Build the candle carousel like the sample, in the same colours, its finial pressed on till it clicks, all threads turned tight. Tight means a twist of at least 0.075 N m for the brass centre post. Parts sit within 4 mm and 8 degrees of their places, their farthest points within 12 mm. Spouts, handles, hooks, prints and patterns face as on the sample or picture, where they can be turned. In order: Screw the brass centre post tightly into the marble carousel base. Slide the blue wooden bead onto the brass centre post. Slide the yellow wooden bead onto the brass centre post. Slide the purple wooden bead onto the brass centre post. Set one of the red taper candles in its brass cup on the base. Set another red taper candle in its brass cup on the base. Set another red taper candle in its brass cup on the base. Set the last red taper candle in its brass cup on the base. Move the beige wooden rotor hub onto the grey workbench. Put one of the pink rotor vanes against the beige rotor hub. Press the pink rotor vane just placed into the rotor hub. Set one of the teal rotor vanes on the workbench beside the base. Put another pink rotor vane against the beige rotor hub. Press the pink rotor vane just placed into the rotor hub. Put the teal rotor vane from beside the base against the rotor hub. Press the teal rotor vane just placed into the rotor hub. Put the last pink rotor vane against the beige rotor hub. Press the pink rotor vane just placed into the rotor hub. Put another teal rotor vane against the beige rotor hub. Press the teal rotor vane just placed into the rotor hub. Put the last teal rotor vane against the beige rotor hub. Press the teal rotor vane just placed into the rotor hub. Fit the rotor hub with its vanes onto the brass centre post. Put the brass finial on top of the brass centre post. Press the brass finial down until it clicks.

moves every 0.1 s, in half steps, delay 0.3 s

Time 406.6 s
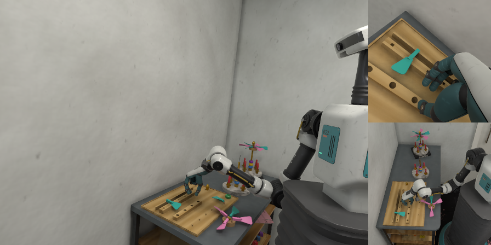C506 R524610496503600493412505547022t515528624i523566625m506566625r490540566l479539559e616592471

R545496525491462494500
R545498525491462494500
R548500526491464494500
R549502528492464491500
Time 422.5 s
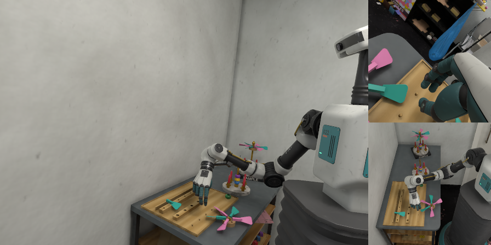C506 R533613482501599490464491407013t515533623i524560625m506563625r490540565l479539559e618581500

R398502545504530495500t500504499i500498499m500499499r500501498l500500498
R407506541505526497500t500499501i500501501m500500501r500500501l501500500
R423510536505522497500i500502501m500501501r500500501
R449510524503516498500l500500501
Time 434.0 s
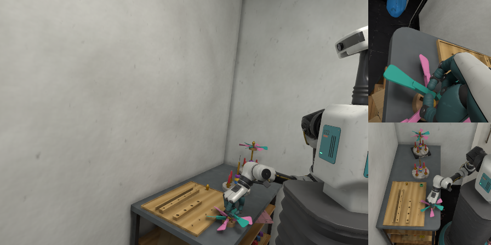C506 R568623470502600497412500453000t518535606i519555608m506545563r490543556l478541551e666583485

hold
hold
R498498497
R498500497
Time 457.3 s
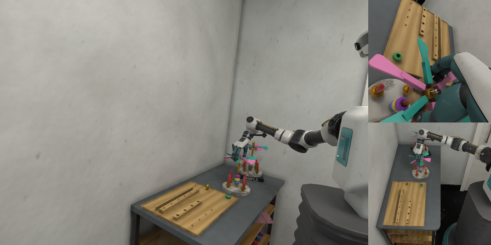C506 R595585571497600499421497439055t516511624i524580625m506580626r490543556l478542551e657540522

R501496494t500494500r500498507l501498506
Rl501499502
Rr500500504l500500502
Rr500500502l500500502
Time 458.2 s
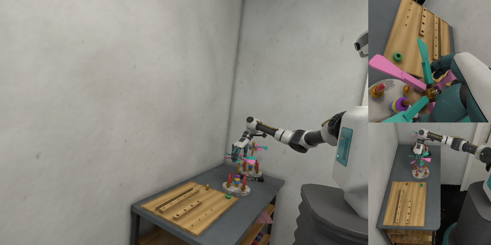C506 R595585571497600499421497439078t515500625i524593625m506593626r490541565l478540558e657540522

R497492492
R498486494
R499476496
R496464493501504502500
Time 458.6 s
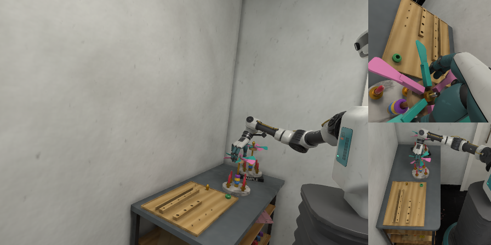C506 R594585570497600499421497439078t515500625i524593625m506593626r490541566l479540559e658540522

R490454492500510500500t500505500i500494500m500494500
R483452489500518500500t500511500i500488500m500488500
R475454488500524500500t499511500i500488500m500488500
R466464484500532500500t499511500i500488500m500488500
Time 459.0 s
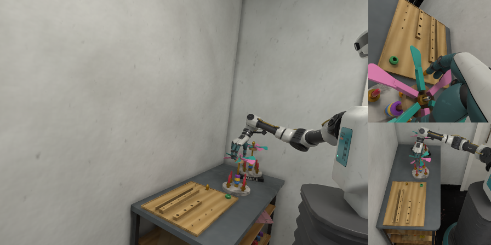C506 R593580569497600500420497440078t515500625i524593625m506593626r490541566l479540559e659539523

R457474482500536500500t500510500i500489500m500488500
R452484481500538500500t500510500i500495500m500494500
R450490482500538500500t500508500i500495500m500495500
R449498481500538500500t500502499i499497499m500497499r500500499
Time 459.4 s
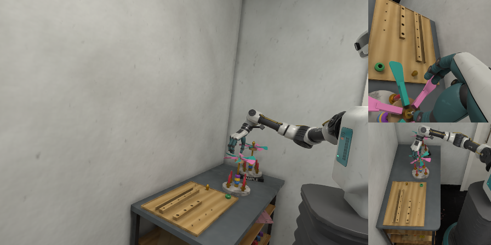C506 R587572567497600500410498457051t515512625i524578626m506579626r490541566l479540559e663535523

R446502480500540500500t500503500i500497500m500498500r500499500
R446508480500540500500t500503499m500498499
R449514481500538500500t500502500m500500501
R449522481500538500500m500501500
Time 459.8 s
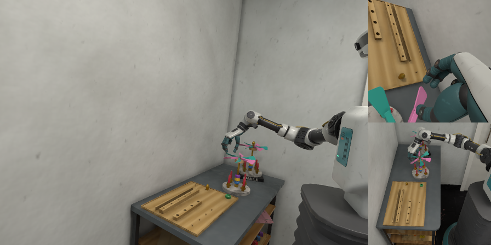C506 R577571564498600501401498484036t515521624i524571625m506571625r490541566l479540559e664537523

R452530481500538500500m500501500
R455536482500538500500
R456544483500538500500
R460552486502538499500
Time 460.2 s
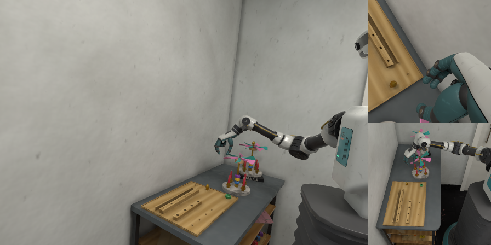C506 R566575560499600500401498512034t515523624i524571625m506572626r490540566l479540559e657548519

R465558487501538497500
R471564488501540497500
R473570489500540500500
R477578491500538500500
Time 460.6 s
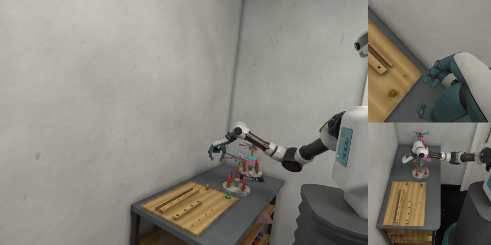C506 R557585558499600500408499539034t515523624i524571625m506572625r490540566l479540559e645562509

R483580492502536499500
R486576493502534499500
R490566492502528499500
R494548494500520500500
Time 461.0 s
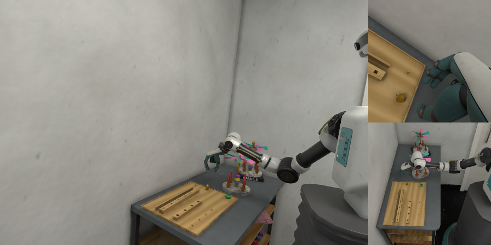C506 R551601556500600499423500563034t515523624i524571625m506572625r490540566l479540559e635573498

R498528497500512500500
R499510498503506501500
hold
R502496496500500500500
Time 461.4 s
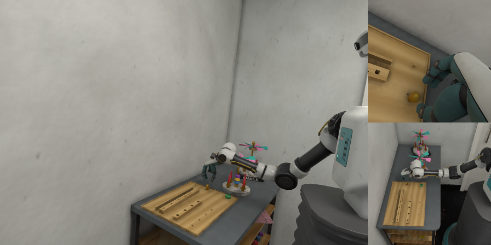C506 R549615555500600499436501576034t515523624i524571625m506572625r490540566l479540559e629577489

R502496496
hold
hold
hold
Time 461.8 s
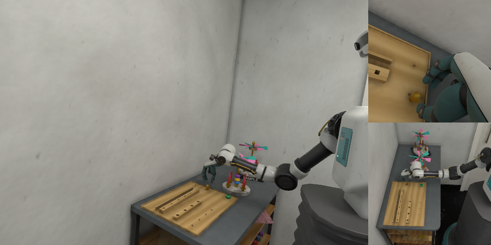C506 R549616555500600500437500578034t515523624i524571625m506572625r490540566l479540559e629578488

R502496499
R501496502
hold
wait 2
R501506497
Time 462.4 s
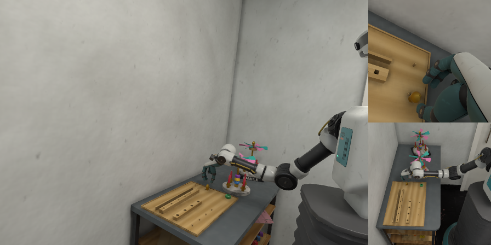C506 R549616555500600500437500578034t515523624i524571625m506572625r490540566l479540559e628578488

R501520497
R501534497
R501540497i500499500
R502532496t500504500i499497500m500498500r500500499
R502518496t500502500i500498500m500497500r500501500
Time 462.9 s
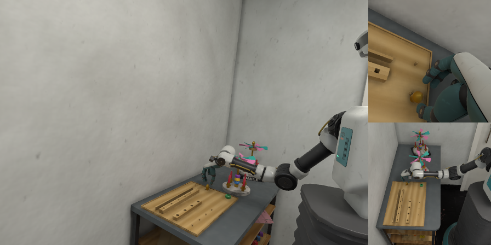C506 R549619555500600500437500578034t515523624i524571625m506572625r490540566l479540559e628578488

R501506497t500504500i499498500m500498500r500500499
Rt500499500m500501500r500500501
Rt500499500i500501500m500499500
Rt500504500i500495500m500495500
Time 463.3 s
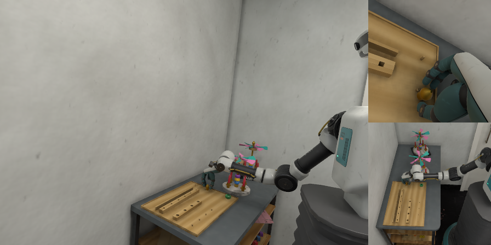C506 R549626555500600500437500577029t515525624i524569625m506570625r490540566l479540559e628579486

Rt500504500m500495500
Rt500504500i500494500m500495500r500500499
Rt500504500i500494500m500495500
Ri500494500m500495500
Rt500503500i500494500m500495500
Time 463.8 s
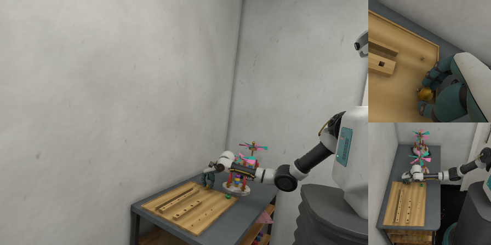C506 R549626555500600500437500578023t515528624i523565626m506566625r490540567l479540559e627579486

Rt500502499i500498499m500499499
Rt501507498i500498499m500498499r500501499l500500499
Rt501512497i499497498m500497498r500500497l500500497
Ri499496498
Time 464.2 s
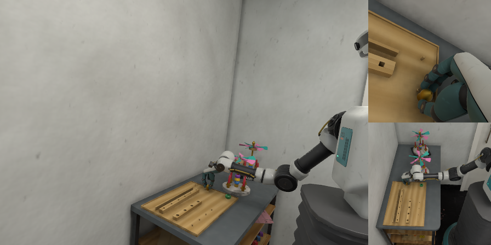C506 R549626555500600500437500577017t515529625i524560626m506562626r490540566l479540559e627579486

Ri499494498m499495498r500500497
Rr500500497l501501498
Rr500500497l501501498
Rr500500497l501501498
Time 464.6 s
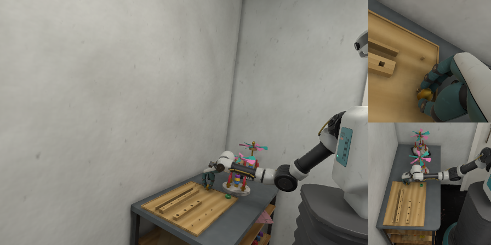C506 R549626555500600500437500578015t515531624i524560625m507562625r490540564l479540557e627579486

Rr500500497l500500498
hold
R502494499r500501498l500500498
R502488499
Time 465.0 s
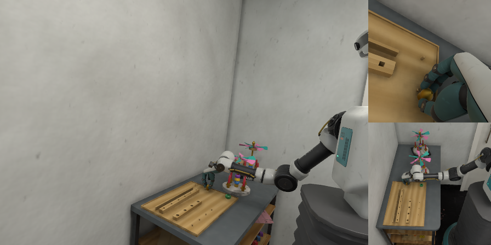C506 R549626555500600500437500578015t515531624i524559625m506562625r490540560l479541554e627579486

R503472498500504500500
R506454498500508500500r499501499l500501499
R507430500500516500500
R511410502500522500500
R517394503500526500500t501510497r500501499
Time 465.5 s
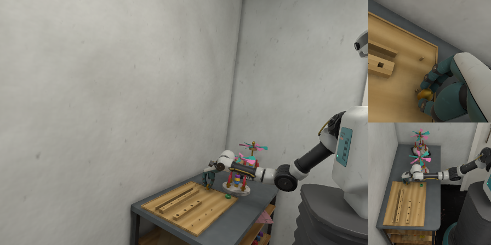C506 R549624555500600499438500578015t515531624i524559625m506562625r491541558l479541552e628579486

R525386505500530500500
R530386506500532500500
R537388509500532500500
R546392513499532498500
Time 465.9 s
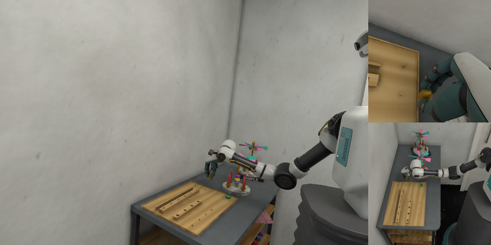C506 R551607556500600500450500586015t515531624i524559625m506562625r490542557l478542552e628577489

R556394516499534498500
R565406520500532500500
R575414523500532500500
R586430525499532498500
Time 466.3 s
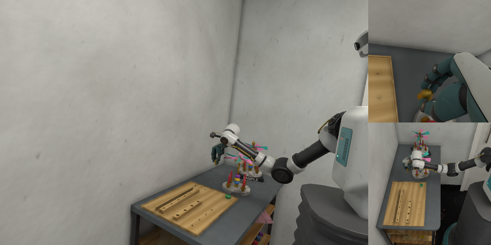C506 R559584559499600500471500596015t515531624i524559625m506562625r490542556l478542551e627572495

R592444528499532498500
R594468527500530500500
R590486528500528500500
R574504521500522500500
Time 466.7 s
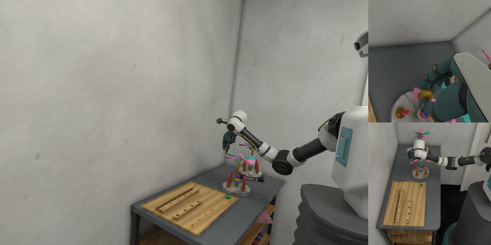C506 R574567564499600500495500600015t515531624i524559625m506562625r490542556l478542551e633564505

R552512514500516500500
R527514504500510500500
R507510500
hold
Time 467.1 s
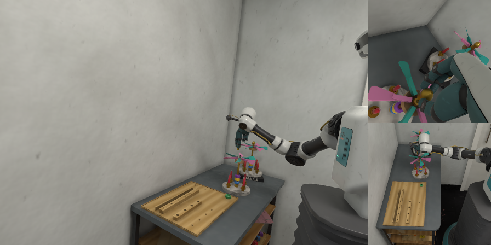C506 R592564570499600500514500599015t515531624i524559625m506562625r490542556l478542551e654554515

hold
hold
hold
R499508498499500496500
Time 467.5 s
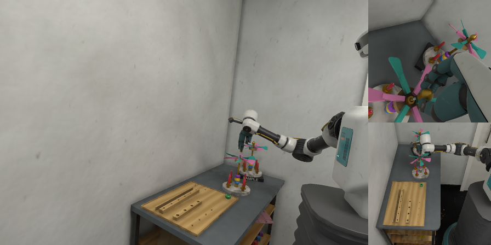C506 R596567571499600500519500598015t515531624i524559625m506562625r490542556l478542551e660551517

R495518496502500492500
R494518494
R497512495502500496500
R501504497501500497500
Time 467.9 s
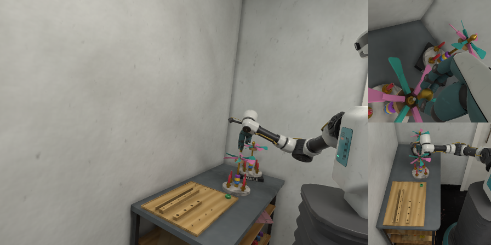C506 R596568571500600500519500598015t515531624i524559625m506562625r490542556l478542551e659552516

R501500497
hold
hold
hold
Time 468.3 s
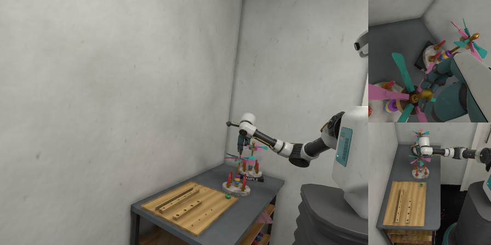C506 R595571571504600501519499598015t515531624i524559625m506562625r490542556l478542551e655557514

hold
R498496497
hold
R498496497
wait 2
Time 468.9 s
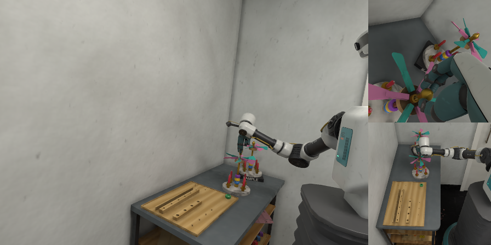C506 R595571571504600501519499598015t515531624i524559625m506562625r490542556l478542551e655558513

R501498497
hold
R501500497
R499504498
R499506498
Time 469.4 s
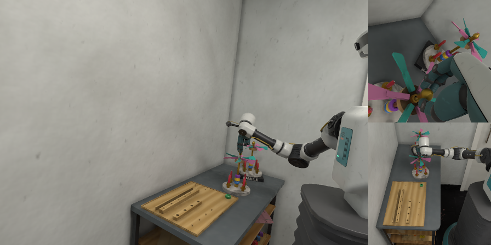C506 R595572571504600500519499598015t515531624i524559625m506562625r490542556l478542551e654558513

R499504496
hold
hold
hold
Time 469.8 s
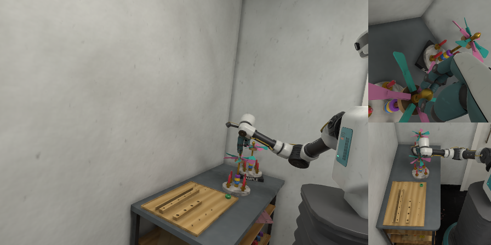C506 R595573571504600501519499598015t515531624i524559625m506562625r490542556l478542551e655558513

R501502497t501522492i497488496m500489495r500500501
R501504497t504537483i496480492m500481491l500500501
R501506497t506545474i495475488m499477487
R499504498t505536483i497481492m498482491r500501500l501500500
